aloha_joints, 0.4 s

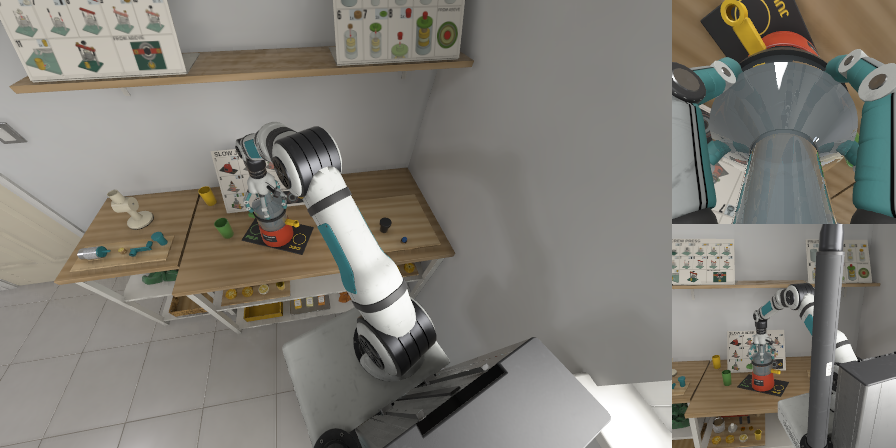R joints -10 45 75 1 60 -45, 701 111 977, 1 1 -100, 58 82 1, 117, tips 0 -68 147, 64 -22 147, 40 54 147, -39 53 147, -63 -22 147. Torso joints 707. Base. Camera 11 154 1647, 55 -28 -78, -45 -89 0
[-0.167, 0.781, 1.312, 0.010, 1.040, -0.791, 0.74, 0.000, -0.068, 0.147, 0.064, -0.022, 0.147, 0.040, 0.054, 0.147, -0.039, 0.053, 0.147, -0.063, -0.022, 0.147, 0.707, 0.000, 0.000, 0.000]

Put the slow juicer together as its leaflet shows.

[-0.167, 0.794, 1.315, 0.010, 1.023, -0.792, 0.65, 0.000, -0.042, 0.145, 0.025, -0.006, 0.140, 0.017, 0.019, 0.140, -0.015, 0.021, 0.141, -0.024, -0.010, 0.140, 0.707, 0.000, 0.000, 0.000]
